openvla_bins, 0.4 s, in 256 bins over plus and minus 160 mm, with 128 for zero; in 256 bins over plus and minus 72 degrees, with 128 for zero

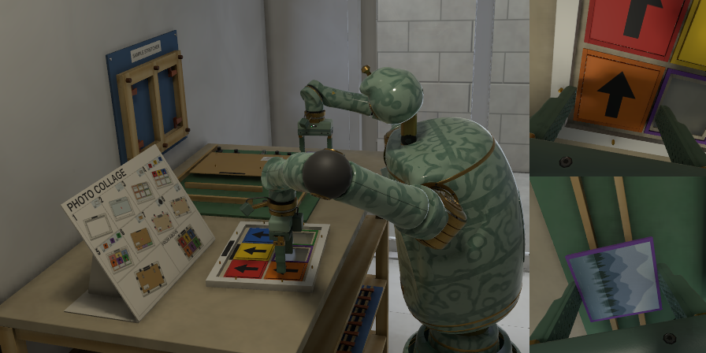R 173 -73 2303, 5 94 34, -97 -4 26, 79. L 48 193 1623, 5 93 36, 21 -36 91, 86. Base. Camera 791, -6 -94 -35

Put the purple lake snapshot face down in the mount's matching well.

103 114 46 98 127 138 169 117 65 146 167 132 120 199 128 128 128
